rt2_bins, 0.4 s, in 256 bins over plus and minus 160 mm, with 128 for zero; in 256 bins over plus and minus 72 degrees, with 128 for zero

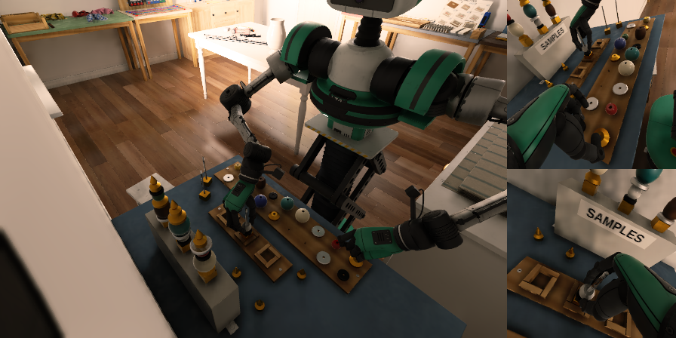R 500 13 67, 0 26 -97, 100 0 0, 23, tips 15 23 124, 24 61 125, 6 60 125, -10 43 56, -22 42 51. L 319 274 76, -16 -22 -96, -71 70 -4, 31, tips 15 -15 108, 16 -79 109, 6 -43 74, -10 -40 66, -21 -39 59. Base. Camera 797 381 702, -50 -56 -66, -75 66 1

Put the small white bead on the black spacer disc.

0 128 128 122 128 128 128 180 127 122 129 129 132 129 128 132 129 128 128 128 128 128 128 128 128 128 128 128 128 173 128 128 128 128 128 128 128 128 128 128 128 128 128 128 128 128 128 128
